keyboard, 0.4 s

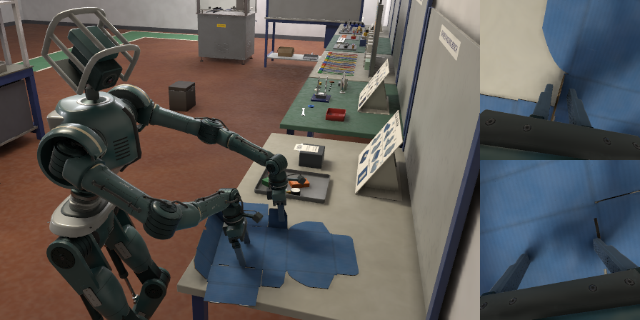R 28 886 1181, 27 96 -4, -14 0 -99, 109. L 166 850 1345, 14 99 -3, -10 -1 -100, 26. Base. Camera 903, 1 42 91, 100 -1 0

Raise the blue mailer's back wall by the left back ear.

L> w1 x26
